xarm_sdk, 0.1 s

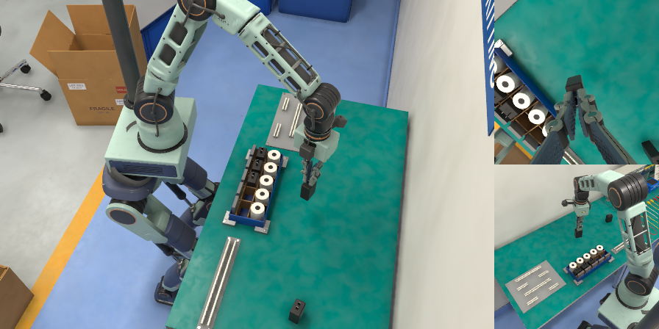R 471 -133 972, 1 0 -100, 86 -52 1, 5. Base. Camera 387 -913 2000, -7 61 -79, 99 11 0
arm.set_servo_cartesian([470.6, -133.1, 971.6, 179.5, -0.1, 58.9])
arm.set_gripper_position(34)
base.move(0.0, 0.0, 0.0)

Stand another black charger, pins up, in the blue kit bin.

arm.set_servo_cartesian([416.9, -127.5, 972.0, 179.8, 0.2, 66.5])
arm.set_gripper_position(0)
